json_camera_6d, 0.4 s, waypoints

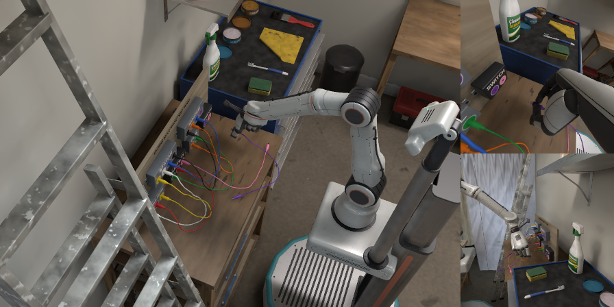R 21 -88 2159, -42 58 70, 36 -60 72, 0, tips 25 55 155, 26 80 156, 9 64 89, -15 61 79, -31 60 72. Base. Camera 1737, 5 -61 -79
{"arm": {"position": [0.021, -0.088, 2.159], "rotation": [-0.833, -0.552, -0.037, 0.364, -0.597, 0.715], "gripper": 0.000, "thumb": [0.025, 0.055, 0.155], "index": [0.026, 0.080, 0.156], "middle": [0.009, 0.064, 0.089], "ring": [-0.015, 0.061, 0.079], "little": [-0.031, 0.060, 0.072]}, "base": [0.000, 0.000, 0.000]}

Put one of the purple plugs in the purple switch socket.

{"arm": {"position": [-0.037, -0.098, 2.186], "rotation": [-0.834, -0.550, -0.038, 0.365, -0.603, 0.709], "gripper": 0.000, "thumb": [0.026, 0.072, 0.147], "index": [0.030, 0.062, 0.144], "middle": [0.009, 0.064, 0.089], "ring": [-0.015, 0.061, 0.079], "little": [-0.031, 0.060, 0.072]}, "base": [0.000, 0.000, 0.000]}
